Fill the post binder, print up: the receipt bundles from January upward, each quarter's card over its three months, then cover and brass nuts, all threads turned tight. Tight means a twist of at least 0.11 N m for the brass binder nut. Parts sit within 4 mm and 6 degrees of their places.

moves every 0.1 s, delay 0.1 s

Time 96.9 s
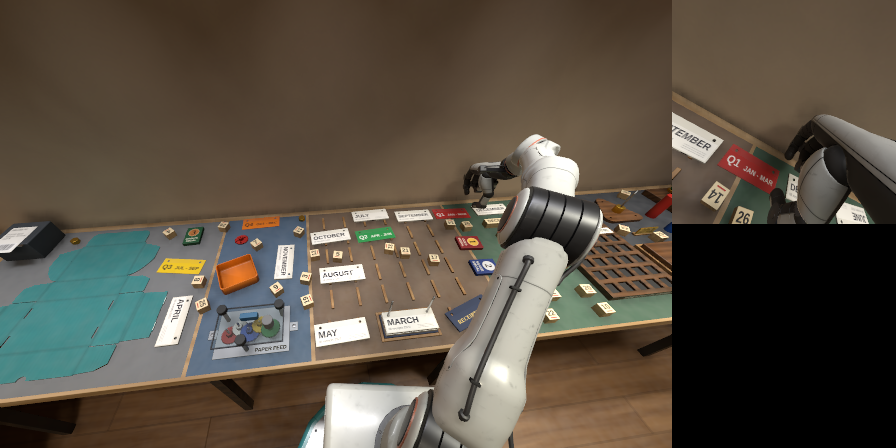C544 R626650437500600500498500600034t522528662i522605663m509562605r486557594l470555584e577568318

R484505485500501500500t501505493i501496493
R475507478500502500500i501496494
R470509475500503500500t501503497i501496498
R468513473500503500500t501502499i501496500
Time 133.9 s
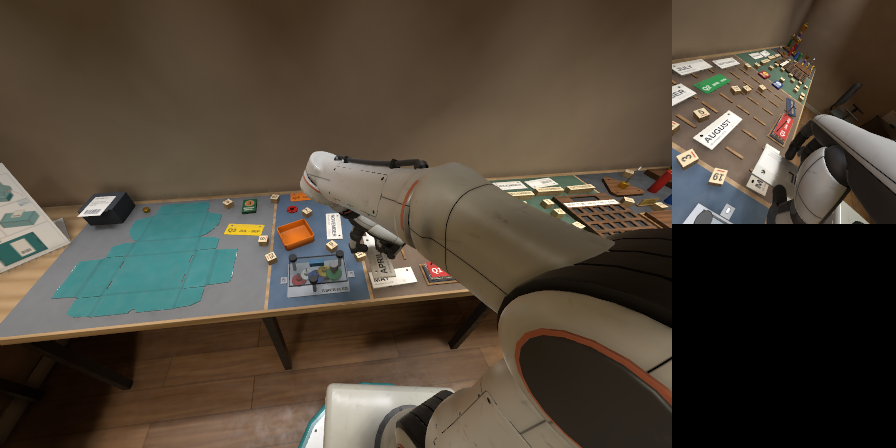C544 R531633361499600502600501499030t522532658i523601658m509564589r485561580l469559572e538536266

R539500497498536499500
R539500497499536499500
R539500497499536499500
R540500497499536499500
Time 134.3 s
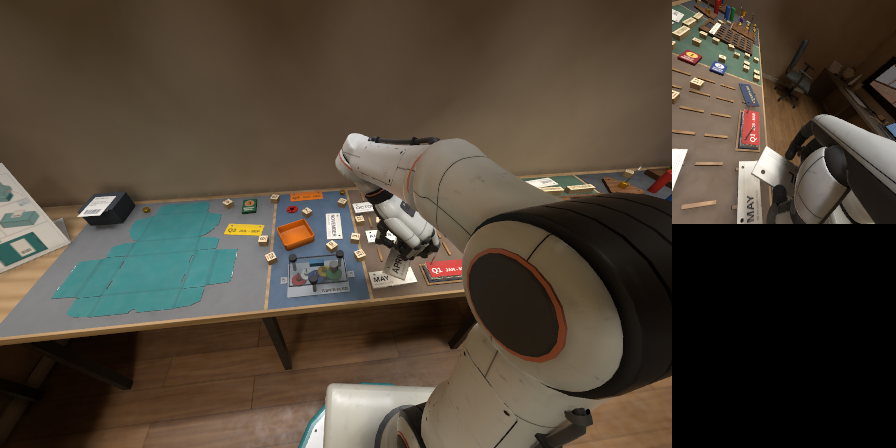C544 R548633360499600501585501447030t522532658i523601658m509564589r485561580l469559572e537537277

R539500497499536499500
R538500497499535500500
R537499497499534500500
R534499497499531500500
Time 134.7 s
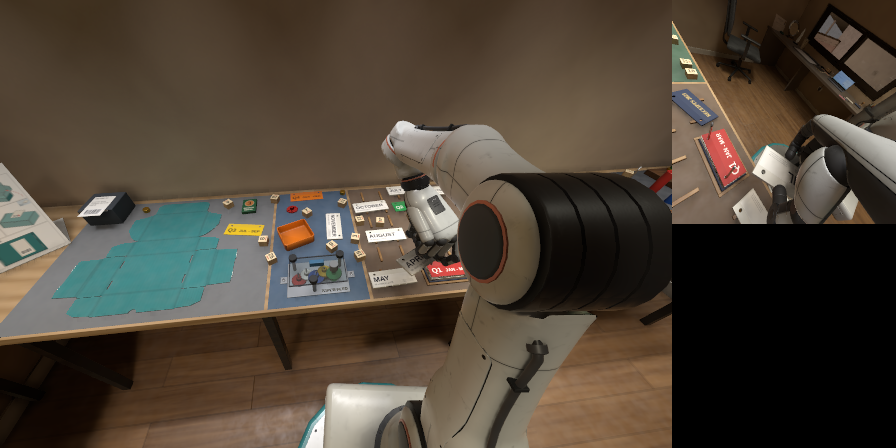C544 R565633359500600501544501410030t522532658i523601658m509564589r485561580l469559572e542540288

R527500497500524500500
R520500498500518499500
R510499498500509499500
hold
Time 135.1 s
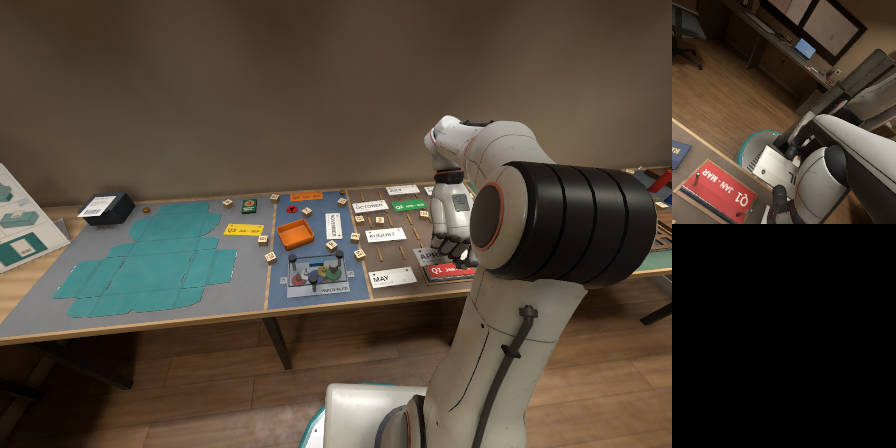C544 R576633358500600500511500401030t522532658i523601658m509564589r485561580l469559572e547542292

R500499499
hold
hold
hold
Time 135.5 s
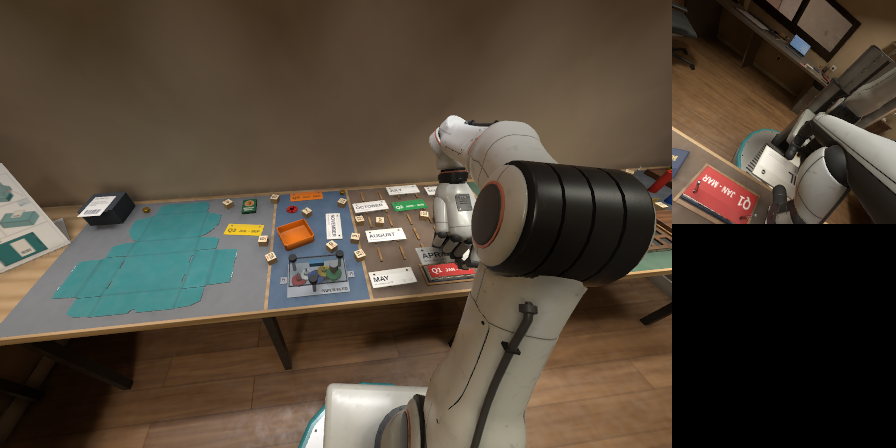C544 R576633358500600500511500401030t522532658i523601658m509564589r485561580l469559572e547542292

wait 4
R499500499
hold
hold
R505504504500500501500
